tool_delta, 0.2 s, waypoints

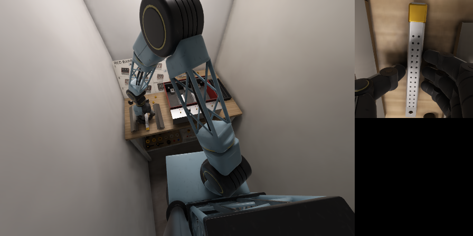R -239 770 489, -1 100 0, -98 -1 -22, 28, tips 0 -27 176, 30 24 178, 0 24 178, -30 25 178. Base. Camera 796, 0 84 54, 100 0 0

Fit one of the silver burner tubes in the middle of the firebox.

R500500500500500500490t500505500i500495500m500495500r500495500 B500500500
